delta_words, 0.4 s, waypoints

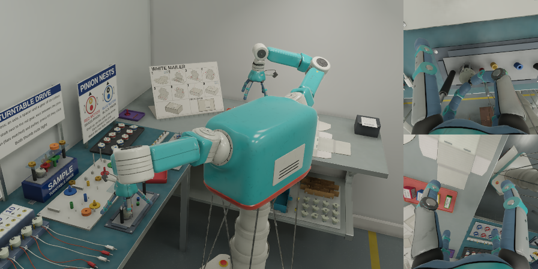R 292 681 1756, -2 100 0, -71 -1 -70, 126, tips 0 -73 123, 72 0 123, 0 72 123, -72 0 123. L -231 887 1096, 0 100 0, -36 0 93, 6, tips 0 10 111, 87 0 116, 0 -9 111, -86 0 117. Base. Camera 925, 2 46 89, 100 -5 0

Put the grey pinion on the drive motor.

R right 0 tipright 1 L down 4 cw 1 close 6t500498498i500500500m500505497r500500500 B500500500
